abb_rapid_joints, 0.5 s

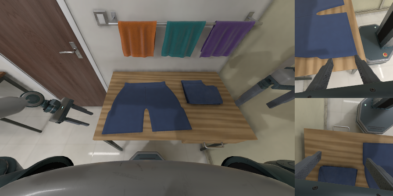R joints 23 101 -12 133 -74 90 -137, 351 -464 1123, 1 2 -100, 6 100 2, 128. L joints 59 89 -88 122 111 -51 -74, 372 366 910, 0 -57 -82, -100 0 0, 62. Torso joints 768. Base. Head 0 54. Camera 125 0 1483, 58 0 -82, 0 -100 0
T_ROB_R: MoveAbsJ [23.1,101.2,-11.9,133.3,-74.1,90.2,-136.6], vmax, fine, tool0;
T_ROB_R: g_MoveTo 128.0;
T_ROB_L: MoveAbsJ [59.5,89.1,-87.6,121.6,110.9,-50.6,-73.9], vmax, fine, tool0;
T_ROB_L: g_MoveTo 62.0;
Set_torso [768.0];
Set_base [0.0,0.0,0.0];
Set_head [0.1,54.5];

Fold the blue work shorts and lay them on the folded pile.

T_ROB_R: MoveAbsJ [24.7,94.7,-16.0,130.3,-79.3,88.5,-121.3], vmax, fine, tool0;
Set_head [0.1,54.4];
